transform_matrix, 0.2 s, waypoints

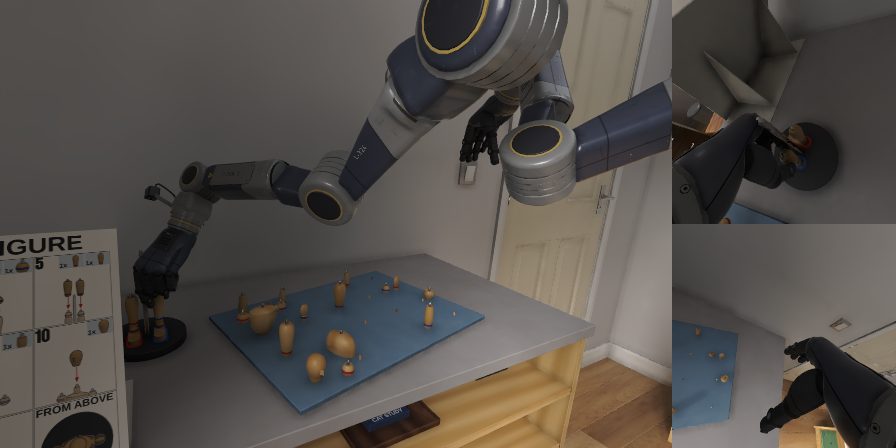R 507 -64 369, 0 0 -100, 100 0 0, 96, tips 15 -12 123, 21 106 124, 4 106 125, -13 107 122, -28 104 102. L 450 613 88, 18 7 -98, 86 -50 12, 9, tips 15 -30 124, 16 -62 125, 7 -45 63, -10 -43 56, -22 -42 51. Base. Camera -250 414 394, 95 -20 -22, -19 -98 4
right matrix: 0.000 1.000 -0.002 0.507 1.000 0.000 -0.001 -0.064 -0.001 -0.002 -1.000 0.369; gripper: 0.096; thumb: 0.015 -0.012 0.123; index: 0.021 0.106 0.124; middle: 0.004 0.106 0.125; ring: -0.013 0.107 0.122; little: -0.028 0.104 0.102
left matrix: 0.479 0.859 0.179 0.450 0.865 -0.497 0.072 0.613 0.151 0.120 -0.981 0.088; gripper: 0.009; thumb: 0.015 -0.030 0.124; index: 0.016 -0.062 0.125; middle: 0.007 -0.045 0.063; ring: -0.010 -0.043 0.056; little: -0.022 -0.042 0.051
base: 0.000 0.000 0.000

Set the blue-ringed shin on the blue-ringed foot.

right matrix: 0.000 1.000 -0.003 0.507 1.000 0.000 -0.003 -0.064 -0.003 -0.003 -1.000 0.369
left matrix: 0.480 0.859 0.178 0.450 0.865 -0.497 0.069 0.612 0.148 0.120 -0.982 0.086; gripper: 0.008; thumb: 0.015 -0.029 0.124; index: 0.016 -0.063 0.125; little: -0.022 -0.042 0.050
